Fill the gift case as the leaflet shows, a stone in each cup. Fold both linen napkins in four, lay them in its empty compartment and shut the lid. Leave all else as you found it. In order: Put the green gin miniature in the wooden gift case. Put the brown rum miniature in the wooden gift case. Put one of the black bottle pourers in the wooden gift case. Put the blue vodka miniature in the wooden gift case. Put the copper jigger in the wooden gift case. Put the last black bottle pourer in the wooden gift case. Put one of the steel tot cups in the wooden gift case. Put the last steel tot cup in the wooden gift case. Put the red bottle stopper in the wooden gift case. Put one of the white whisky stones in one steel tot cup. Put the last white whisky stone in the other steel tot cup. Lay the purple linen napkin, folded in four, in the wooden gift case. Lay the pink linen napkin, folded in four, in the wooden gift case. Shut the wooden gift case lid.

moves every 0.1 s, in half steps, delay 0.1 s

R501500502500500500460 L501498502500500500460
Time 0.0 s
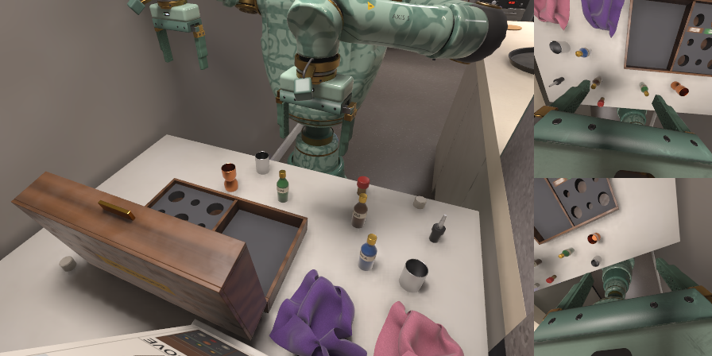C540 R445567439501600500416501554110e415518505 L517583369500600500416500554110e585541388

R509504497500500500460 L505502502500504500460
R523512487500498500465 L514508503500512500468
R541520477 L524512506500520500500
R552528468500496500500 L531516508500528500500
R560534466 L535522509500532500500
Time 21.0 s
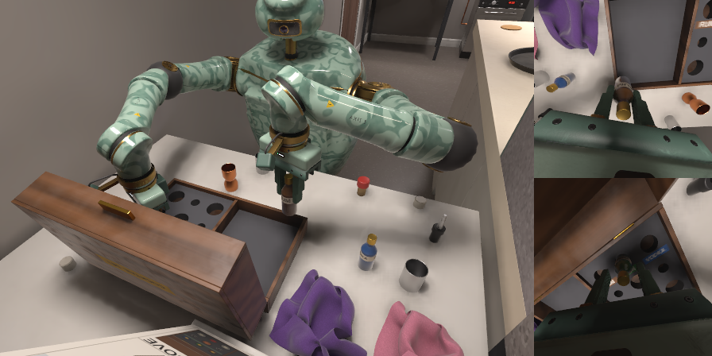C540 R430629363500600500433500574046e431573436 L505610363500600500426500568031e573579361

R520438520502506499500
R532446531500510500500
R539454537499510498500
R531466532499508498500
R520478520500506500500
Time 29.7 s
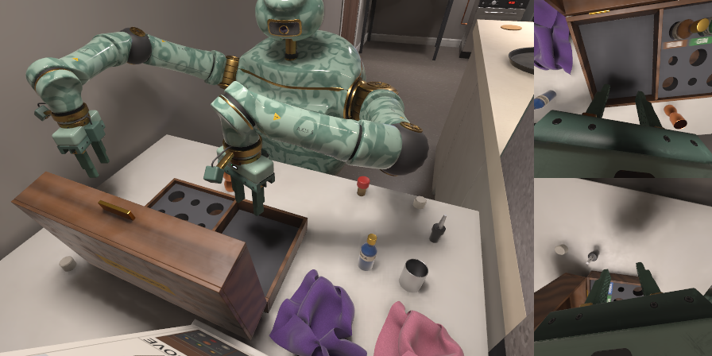C540 R390613396501600500506500600046e405561467 L487615362499600499429500571046e556580361

L574494511501506497500
L564494511501506497500
L548496510e550484508
L534496507
L520498503
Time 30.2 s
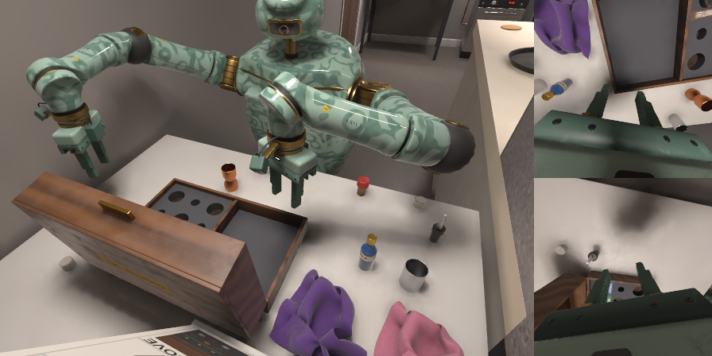C540 R390613396501600500506500600046e405561467 L505613364499600500433499574046e574579361

L507500502
hold
L501500502500502500500
L501498502
hold
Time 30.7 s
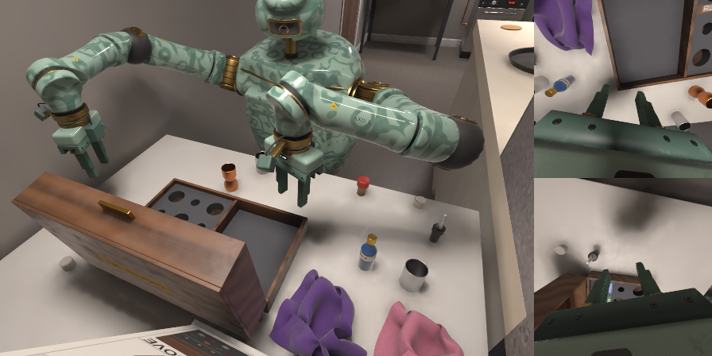C540 R390613396501600500506500600046e405561467 L507613365500600500433500574046e576578361

R501502496
R500514470500502500500
R499528443498504501500
R499538426499504503500
R498534430499504503500
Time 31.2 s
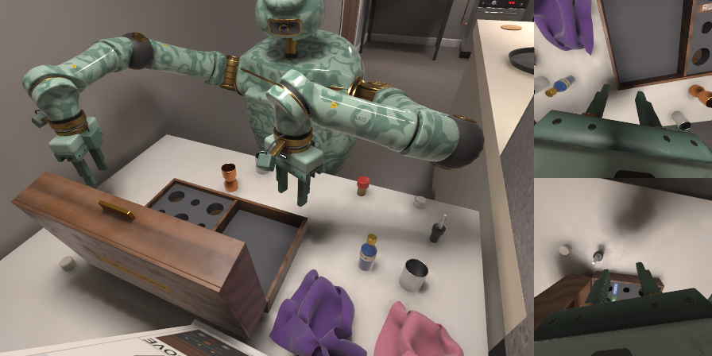C540 R390616390501600500507500600046e408564460 L507613365500600500433500575046e576578361

R500520458
hold
R500500500
hold
hold
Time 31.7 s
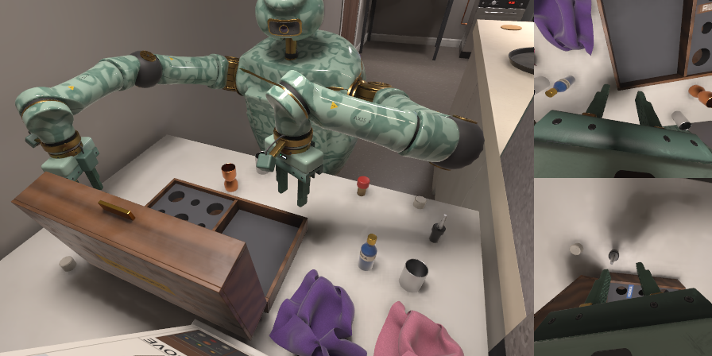C540 R389621380500600500509500600046e414570448 L507613365500600500433500575046e576578361

hold
R499498503
R496498506 L497500503 B500500502
R493498511500502500500 L491500503500502500500 B500501505
R489498517 L487498505 B500501507
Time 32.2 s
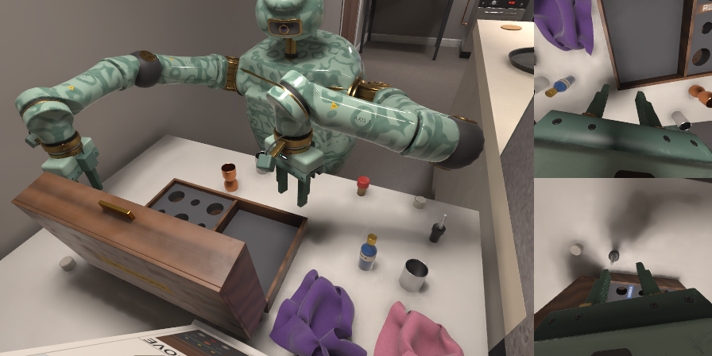C540 R389621380500600500509500600046e414570449 L507613365500600500433500574046e576578361

R486498520500504500500 L485498505500504500500 B501501508
R482498526500506500500 L479498507500504500500 B501501510
R477500530500506500500 L475500507500506500500 B500501513
R476498534500506500500 L472500510500506500500 B500502515
R473498537500506500500 L469498513500506500500 B501502516
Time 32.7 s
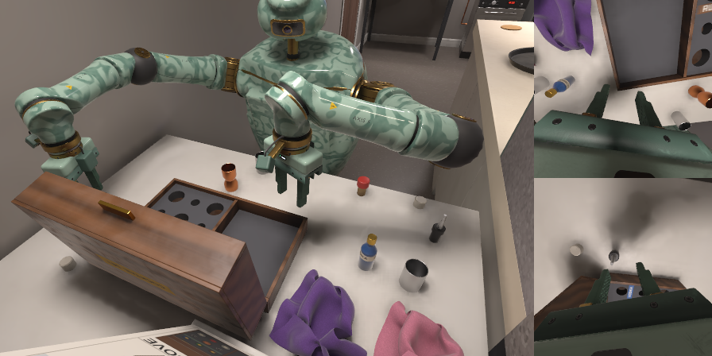C540 R389621380500600500509500600046e411569450 L507613365500600501433499575046e576578362

R469500539500506500500 L466498512500506500500 B501502518
R464500543500508500500 L462500512498508501500 B501503520
R466498548500508500500 L462498514498508501500 B501503521
R466498548500508500500 L460498514501508502500 B501503521
R461498550502508499500 L456498514501510502500e459506498 B501503522
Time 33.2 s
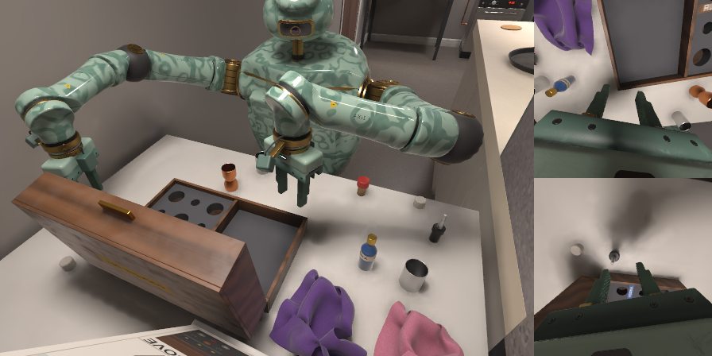C540 R389621380500600499509501600046e407567451 L507613365500600500433500574046e576577363

R460500553502510499500 L456500514500510500500e457506499 B501503523
R460498553500510500500 L456500514500508500500e453504500 B501503524
R461498552500510500500 L455498516498508501500 B501503524
R461498552500510500500 L455498516498510501500 B501503524
R460500553500508500500 L457498516500510500500 B501503523
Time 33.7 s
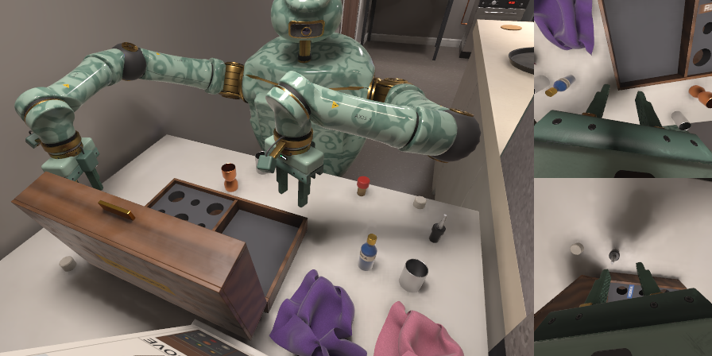C540 R389621380500600499509501600046e404566451 L507613365500600500433500574046e576577366

R461498550500508500500 L456500514501510502500 B501503522
R463498550502508499500 L459500515501508502500 B501502522
R466498546502508499500 L460498514500508500500 B501502521
R467500544500508500500 L462498512498508501500 B501503520
R469500543500508500500 L464500513498508501500 B501503519
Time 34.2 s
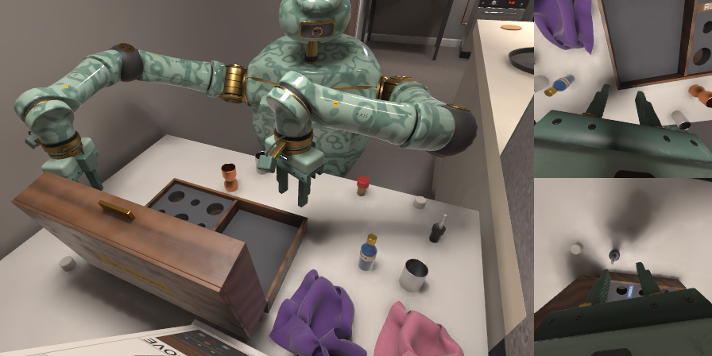C540 R389621380500600500508500600046e402567451 L507613365500600501433499574046e576577369

R471498538500508500500 L468500512500506500500e467506503 B501502518
R472498535500506500500 L470498511500506500500e469508503 B501502516
R475498530502506499500 L474498510500506500500 B501502514
R480498526 L477498508 B500501512
R485498523500504500500 L483500506501504502500 B500501510
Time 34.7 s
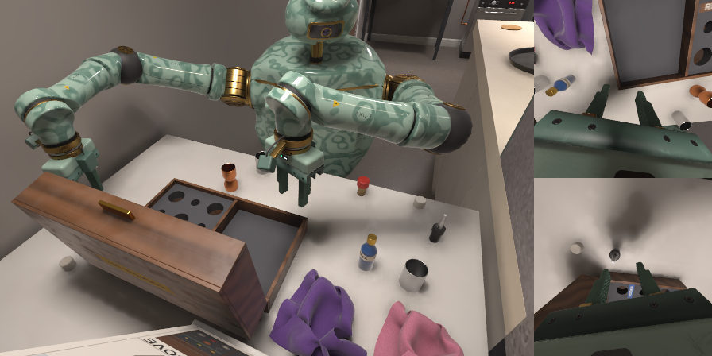C540 R390621379500600500509500600046e402568451 L508613364500600501433500574046e576577372

R486500520 L485498505 B500501508
R491500512 L491498503498502501500 B500501506
R496498508 L494500502
R499498504500502500500 L499500503
hold
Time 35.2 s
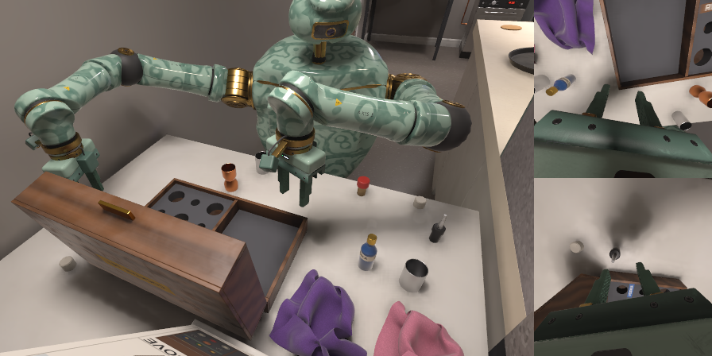C540 R390621379500600500508500600046e402569451 L508613364500600500433500574046e577577373

hold
hold
R495518485e500516481
R487542471e499532468
R489558476e495540474
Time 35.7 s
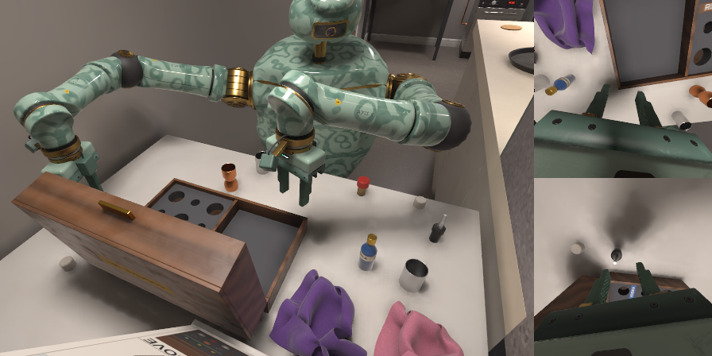C540 R389624377500600500509500600046e402571450 L508613365500600500433500574046e577577373

R496560489
R499562498
R500558500
R501536502
hold
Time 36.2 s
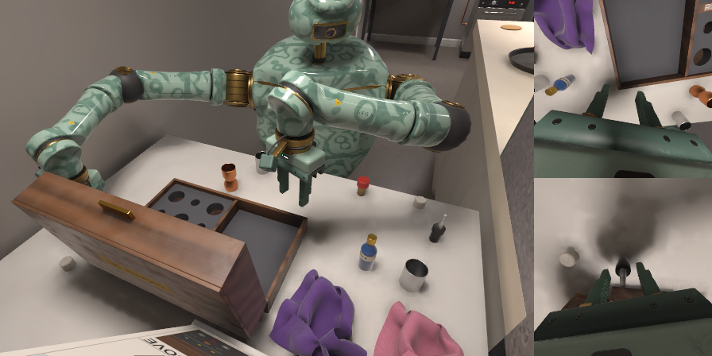C540 R388641375500600500509500600046e400580446 L508613365500600500433500574046e577578373

hold
hold
R500500500500500500497
R500500500500500500497
R501498502500500500497
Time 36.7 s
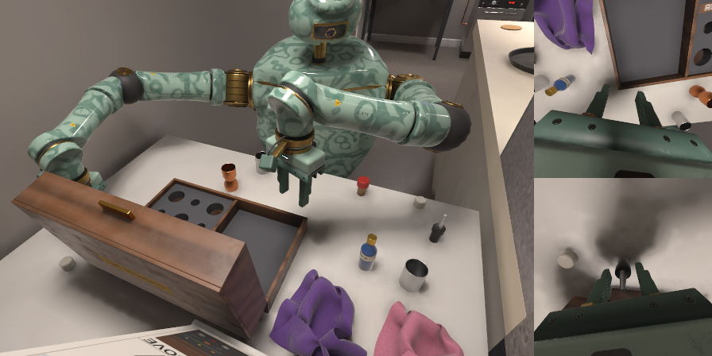C540 R388641375500600500509500600043e400580446 L508613365500600500433500574046e577578373

hold
R501498502500500500497
hold
R500498500500500500497
hold
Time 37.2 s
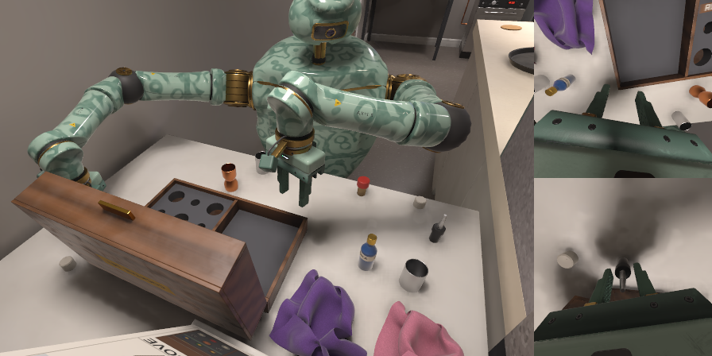C540 R388641375500600500509500600034e400580446 L508613365500600500433500574046e577578373

R501500502500500500497
hold
R501498502500500500497
hold
R500498500500500500497
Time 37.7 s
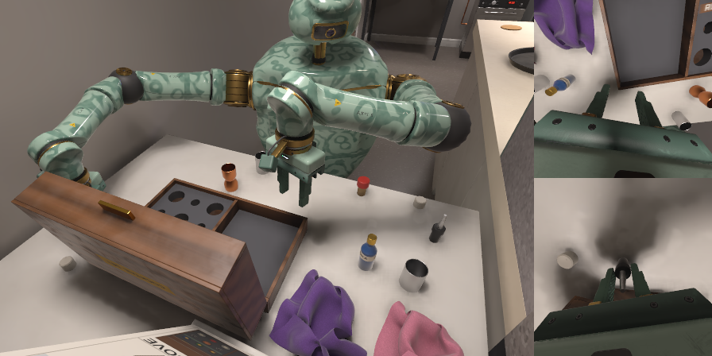C540 R388641375500600500509500600028e400580446 L508613365500600500433500574046e577578373

hold
R503498501500500500497
hold
R501498502500500500497
R500500500500500500497
R500500500500500500497
R501498502500500500497
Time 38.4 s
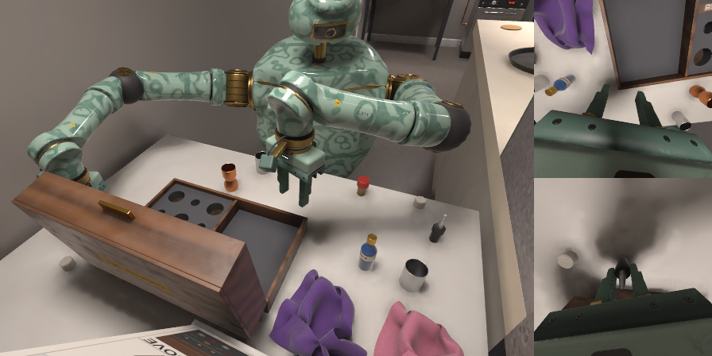C540 R388641375500600500509500600025e400580446 L508613365500600500433500574046e577578373

R501498502500500500497
R501496502500500500497
R501480502500500500497
R499460504498500501497
R500440506499500503497
R503428509501500502497
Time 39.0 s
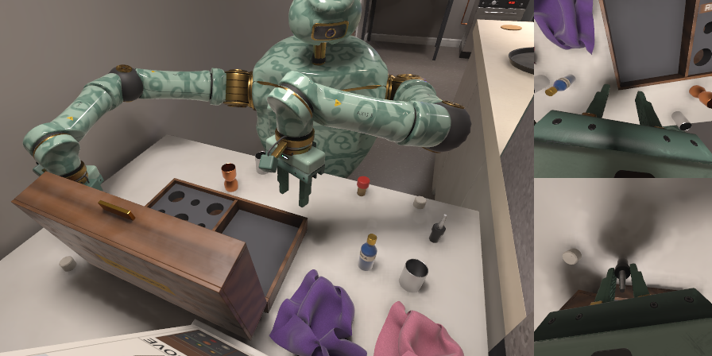C540 R388635376500600500509500600025e400579447 L508613365500600500433500574046e577578373

R520436514500496500500
R535452519500488500500e496490518
R552472526502482499500e492502524
R567488531502478499500e491504527
R575496532502476499500e492502526
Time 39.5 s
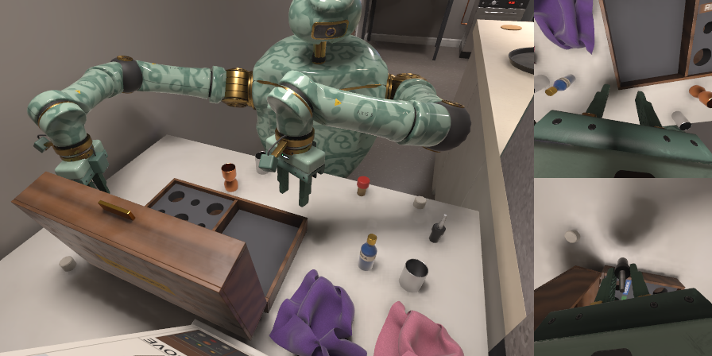C540 R397622380499600500499500600025e400574451 L508613365500600500433500574046e577577373

R577496532502474499497
R575498524502474499497
R572498512500474500500
R568500499501472497497
R564502490501470497497
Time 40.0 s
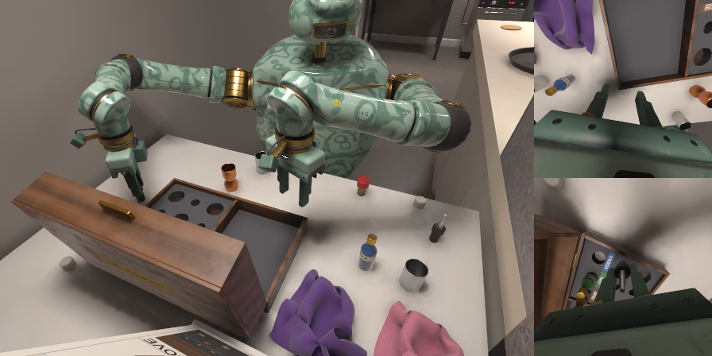C540 R417621385499600499475500597025e399574455 L508613365500600500433500574046e577578373

R562502484500470500500
R562500482500470500500
R563500481500470500500
R563500479499470498500
R561500480499472498500
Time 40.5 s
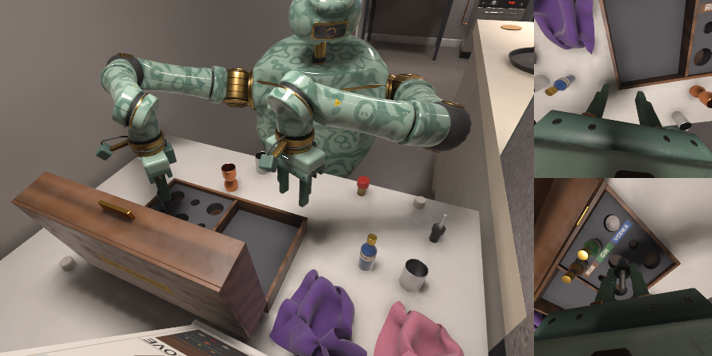C540 R434622380499600500448499585025e403571446 L508613365500600500433500574046e576578373

R559500481500472500500
R558504483500472500500
R555510482500472500500
R539524484499482498500
R523534487499494498500
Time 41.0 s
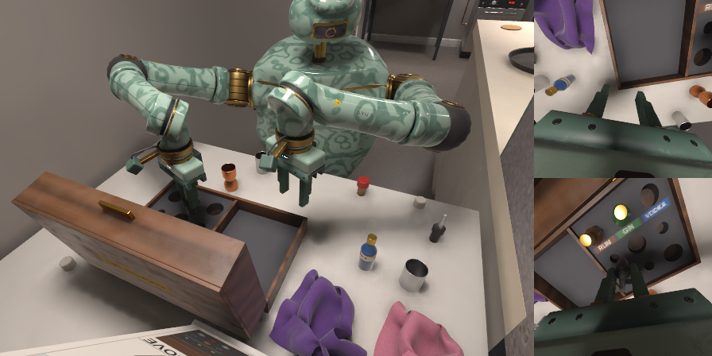C540 R449624374499600500428499569025e409569435 L508613365500600500433500574046e577578373

R512534491500500500497
R507526495500500500497
R503514497
hold
hold
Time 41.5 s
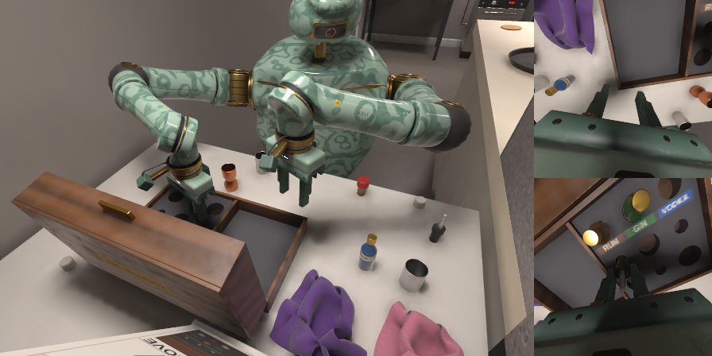C540 R451631372500600500427499568025e410572431 L508613365500600500433500574046e577578373

R501498502
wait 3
R502500499
R501502497499500498500
R502504499
R500506500
R501508502
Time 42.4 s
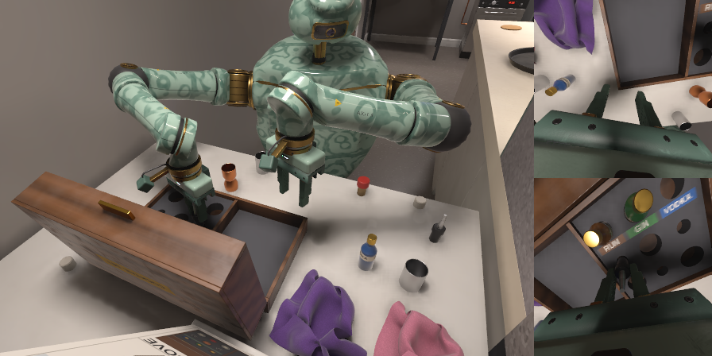C540 R452632372500600500427500568025e410573431 L508613365500600500433500574046e577578373

R501510502
R500510500
R500510500498500501497
R501510502498500501497
R501510502500500500497
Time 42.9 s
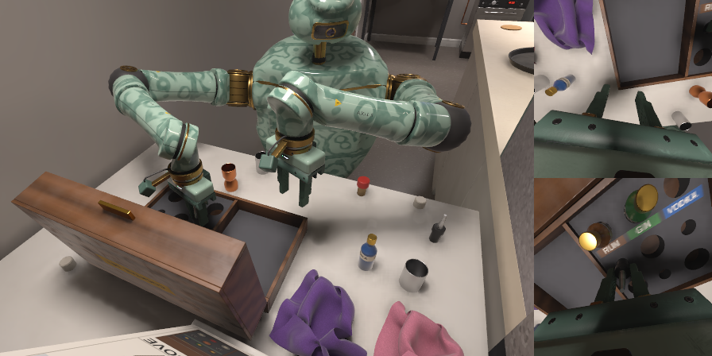C540 R452635372500600499427500568025e410574430 L508613365500600500433500574046e577578373

R501510502500500500497
R501510502e500498500
R501510502500500500497
R501508502500500500497
R500510500
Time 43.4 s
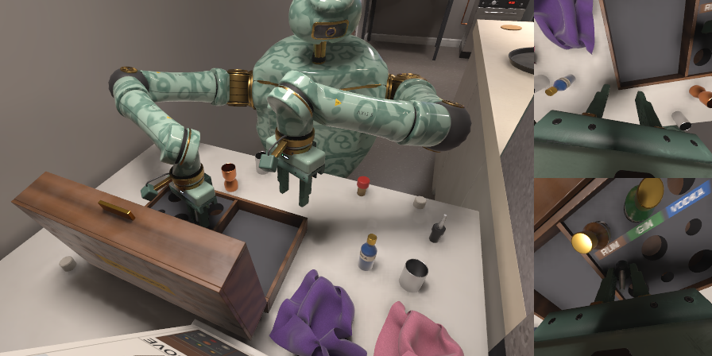C540 R452638372500600500427500568025e410574430 L508613365500600500433500574046e577577373

R500510500
R501508502500500500497
R501498502
hold
hold
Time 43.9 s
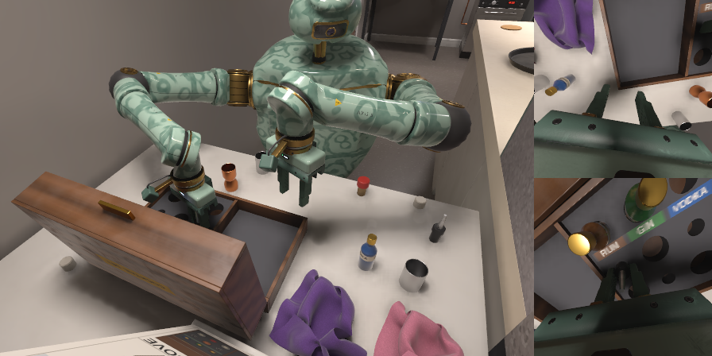C540 R452639372500600499427500568025e410575430 L508613365500600500433500574046e577578373

hold
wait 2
R500498500500500500512
hold
hold
R501500502
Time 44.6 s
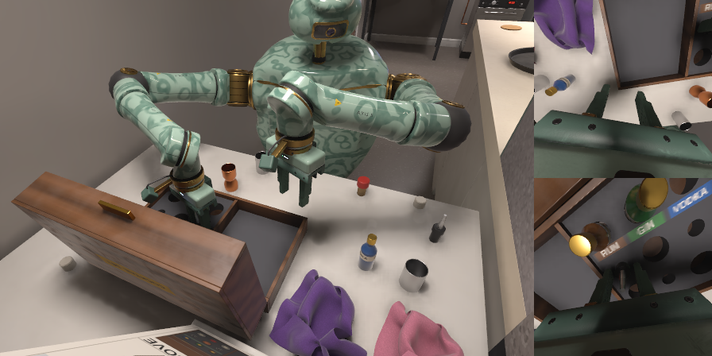C540 R452639372500600500427500568037e410575430 L508613365500600500433500574046e577578373

hold
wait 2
R501476502
R501454502
R501432502
R499420503500502500509
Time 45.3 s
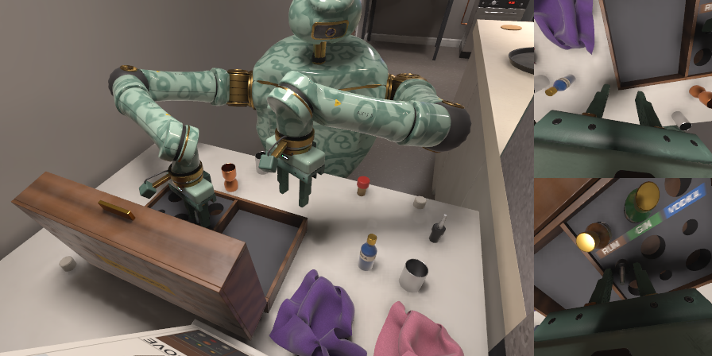C540 R452634372500600500427500568037e410573431 L508613365500600500433500574046e577578373

R479430507500508500500
R455450512500516500500
R433470516500524500500
R421484518501528502500
R419492518501532502500
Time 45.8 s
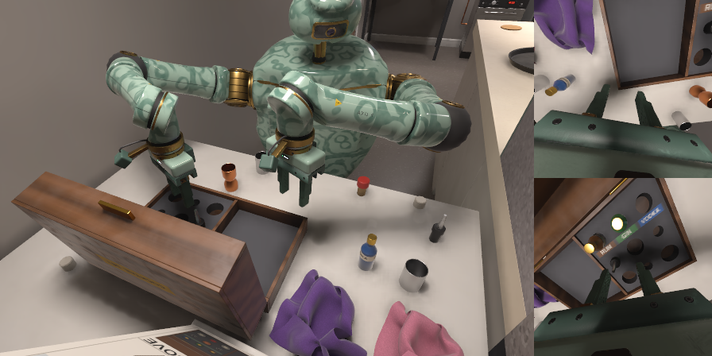C540 R443619374500600499435501576046e408567438 L508613365500600500433500574046e577578373

R421496516502532499500
R428500511500532500500
R433504509501532502500
R437504508501532502500
R438504505500532500500
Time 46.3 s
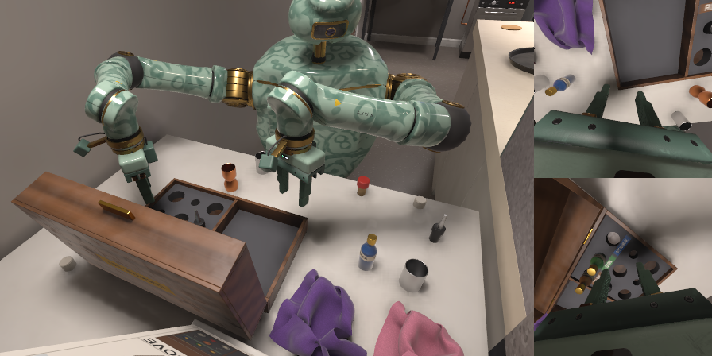C540 R422618378500600500461500592046e403570447 L508613365500600500433500574046e577578373

R436504506500532500500
R437504508500530500500
R439504507499530503500
R442506504498532501500
R447508500499532496500
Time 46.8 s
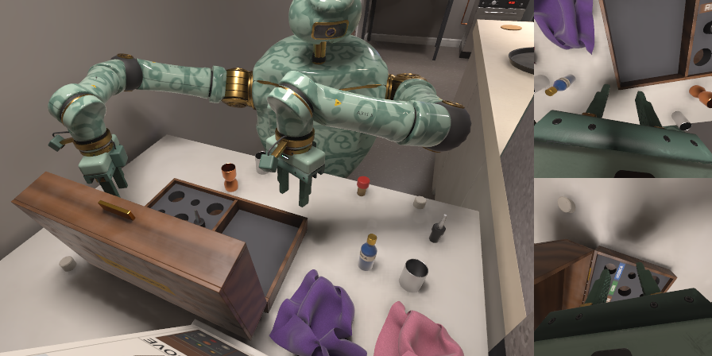C540 R405620380500600500490500599046e400573451 L508613365500600500433500574046e577578373

R454510497498530494500
R460510495497530492500
R464510494497530492500
R464510494497530492500
R464510494497530492500
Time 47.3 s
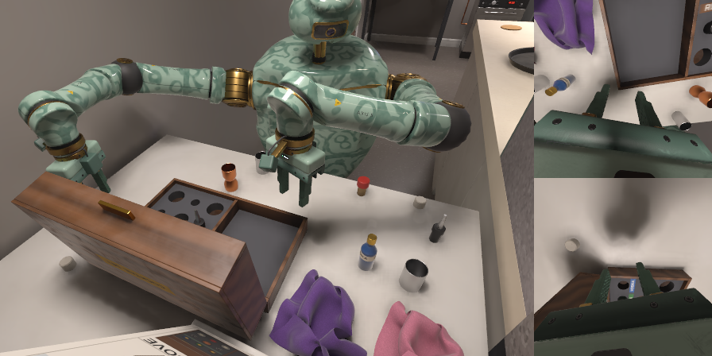C540 R392623379506600498519501598046e399576451 L508613365500600500433500574046e577578373

R462510495497530492500
R462510495497530492500
R464510494497530491500
R465510491497530491500
R471512485495530491500
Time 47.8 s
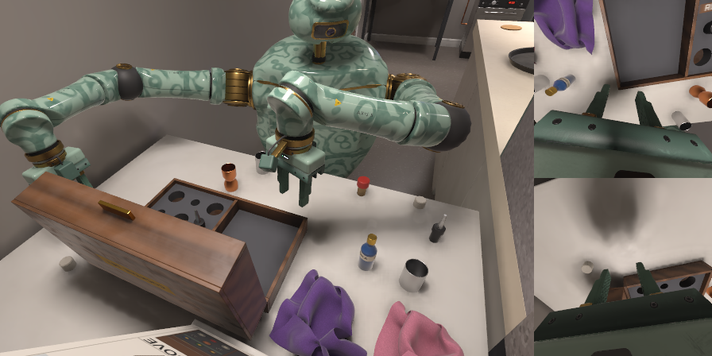C540 R382626378513599493547500588046e399579449 L508613365500600500433500574046e577578373

R479512476493530492500
R483512470491530493500
R485510469491528493500
R485510469491528493500
R485510469491530493500
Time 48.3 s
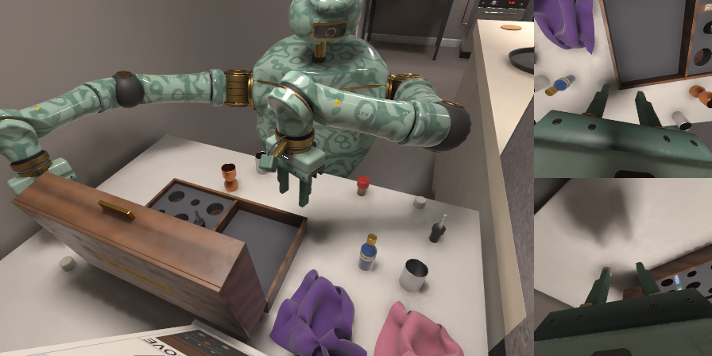C540 R375630371518597483570500572046e400582444 L508613365500600500433500574046e577578373

R486512467491530493500
R490514465491528493500
R499516462492526495500
R508516459492522496500
R511514464493516498500
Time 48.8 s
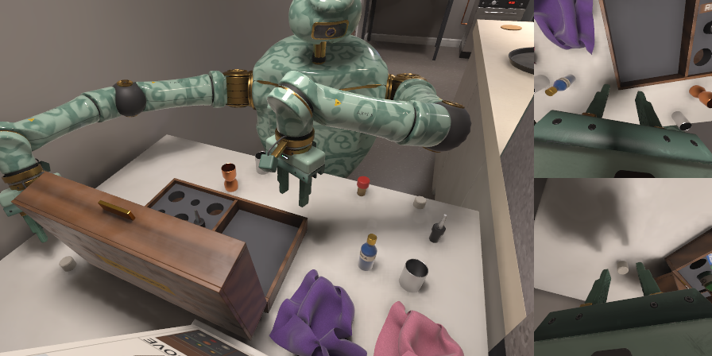C540 R372634362518594471586499550046e402586438 L508613365500600500433500574046e577578373

R508510474496512499500
R504504488
hold
hold
R505508492
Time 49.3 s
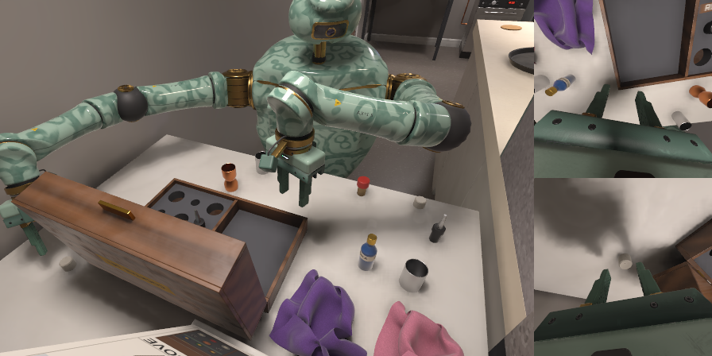C540 R374637356516593466591500542046e403588436 L508613365500600500433500574046e577578373

R511518483
R512522481
R511522483498502501500
R507524489
R504526492
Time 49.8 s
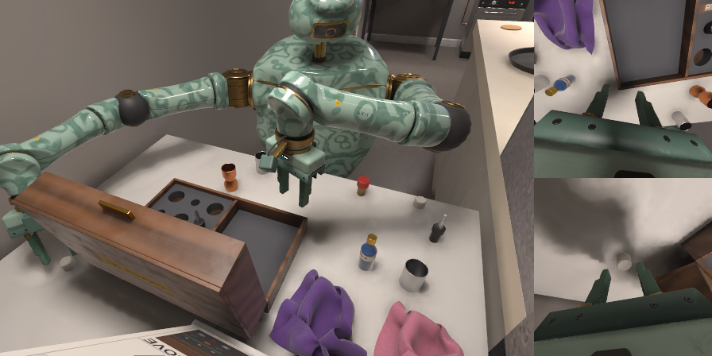C540 R376641352516593466591500542046e405590433 L508613365500600500433500574046e577578373

R502516495
R502506499
hold
hold
R501498502500500500495
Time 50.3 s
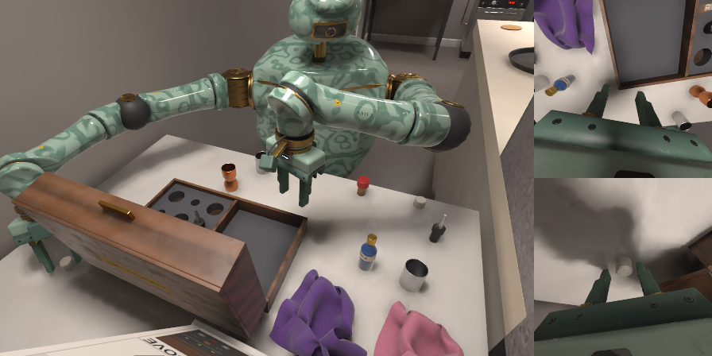C540 R376645351515593465591500541046e405592432 L508613365500600500433500574046e577578373

hold
R501498502500500500495
hold
R500498500500500500495
hold
